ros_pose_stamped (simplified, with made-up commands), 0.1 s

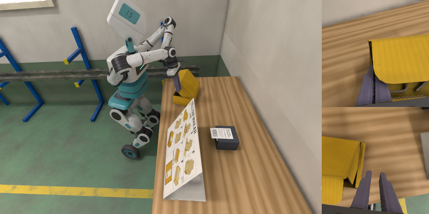R 471 -151 177, 22 -1 -98, -4 -100 0, 18. L 467 120 105, 80 -2 -60, 0 -100 3, 2. Base. Camera 700 -1043 820, -29 70 -65, 94 33 -7
right_pose: {position: {x: 0.4711, y: -0.1506, z: 0.1775}, orientation: {x: 0.994, y: -0.021, z: 0.108, w: 0.002}}
right_gripper: {position: 0.0180}
left_pose: {position: {x: 0.4674, y: 0.1197, z: 0.1053}, orientation: {x: 0.893, y: 0.007, z: 0.449, w: 0.013}}
left_gripper: {position: 0.0017}
base: {forward: 0.0000, left: 0.0000, turn_left: 0.000}

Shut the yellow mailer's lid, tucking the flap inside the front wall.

right_pose: {position: {x: 0.5044, y: -0.1228, z: 0.1987}, orientation: {x: 0.999, y: -0.022, z: 0.049, w: 0.000}}
left_pose: {position: {x: 0.4668, y: 0.1205, z: 0.0958}, orientation: {x: 0.906, y: 0.007, z: 0.423, w: 0.008}}
left_gripper: {position: 0.0000}
